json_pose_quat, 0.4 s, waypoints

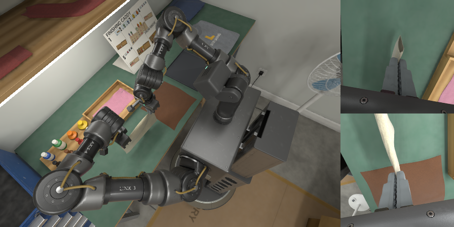R 395 16 149, 0 0 -100, 99 -10 0, 2. L 415 219 149, -1 1 -100, 100 -10 -1, 2. Base. Camera 66 322 958, 25 -38 -89, -87 -49 -4
{"right": {"position": [0.395, 0.016, 0.149], "rotation": [0.001, 0.743, 0.669, 0.001], "gripper": 0.002}, "left": {"position": [0.415, 0.219, 0.149], "rotation": [0.005, -0.741, -0.671, 0.000], "gripper": 0.002}, "base": [0.000, 0.000, 0.000]}

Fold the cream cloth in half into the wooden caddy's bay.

{"right": {"position": [0.399, -0.030, 0.162], "rotation": [0.000, 0.743, 0.669, -0.001], "gripper": 0.000}, "left": {"position": [0.419, 0.174, 0.161], "rotation": [0.005, -0.741, -0.671, 0.001], "gripper": 0.000}}
